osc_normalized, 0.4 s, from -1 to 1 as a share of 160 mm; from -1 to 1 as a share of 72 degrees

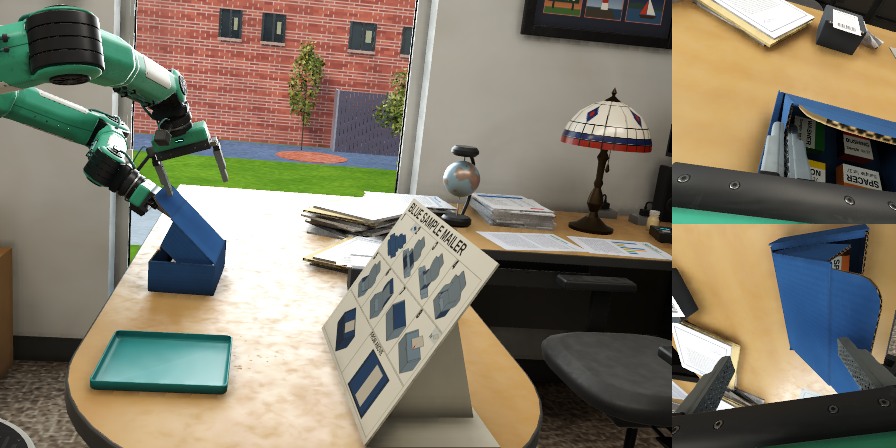R 619 -26 222, 35 21 -91, -94 11 -33, 110. L 590 101 110, 85 -8 -52, -6 -100 5, 2. Base. Camera 629 -1559 502, 19 96 -22, 98 -17 9

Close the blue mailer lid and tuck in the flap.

[-0.017, 0.004, -0.014, 0.000, 0.000, 0.000, -0.99, 0.000, 0.000, 0.000, 0.000, 0.000, 0.000, 0.99, 0.000, 0.000, 0.000]
